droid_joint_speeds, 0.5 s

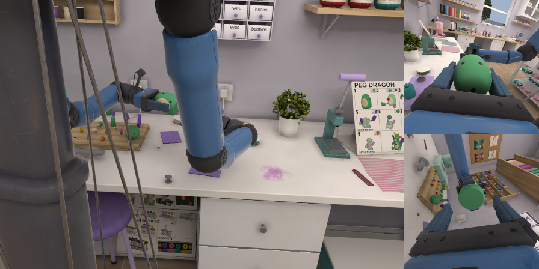R joints 12 12 71 102 -96 -7, 520 -86 205, 13 97 22, -4 -22 97, 94. L joints -2 20 72 87 -96 92, 529 -23 219, -14 -99 -5, -99 14 0, 71. Torso joints 676. Base. Camera -538 -398 626, 88 21 -42, 25 -97 4

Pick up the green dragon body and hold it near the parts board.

[0.00, 0.00, -0.01, 0.00, 0.00, 0.00, 0.00, 0.00, 0.00, 0.00, 0.00, 0.00, 0.00, 0.35, 0.000, -0.016, 0.079, -0.002]
